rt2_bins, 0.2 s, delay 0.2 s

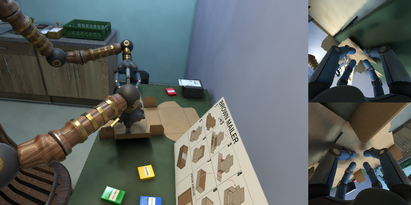R 649 -23 833, 0 56 -83, 0 83 56, 39, tips 0 -28 178, 30 0 179, 0 30 179, -30 0 179. L 661 263 836, 1 -74 -67, 0 67 -74, 40, tips 0 29 179, 30 0 179, 0 -30 179, -30 0 179. Base. Camera 631 -798 1453, 15 82 -55, 99 -13 6

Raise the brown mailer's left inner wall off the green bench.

0 128 128 128 128 128 128 180 128 128 128 128 128 128 128 128 128 128 128 128 128 119 138 129 128 129 201 128 128 128 128 128 128 128 128 128 128 128 128 128 128 128
